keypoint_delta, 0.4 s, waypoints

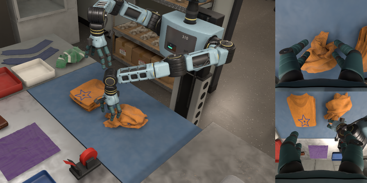R -147 644 1091, 0 100 0, 71 0 -71, 112, tips 19 -66 131, 19 66 131, -19 66 131, -19 -66 131. L -80 908 1009, 0 100 0, -62 0 79, 63, tips 19 40 131, 19 -40 131, -19 -40 131, -19 40 131. Base. Camera 994, 4 60 80, 100 -7 0

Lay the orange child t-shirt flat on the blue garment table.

R500503500499500500499501500 L499545500497501504503501497t500500500i500499500m500500500r500501500
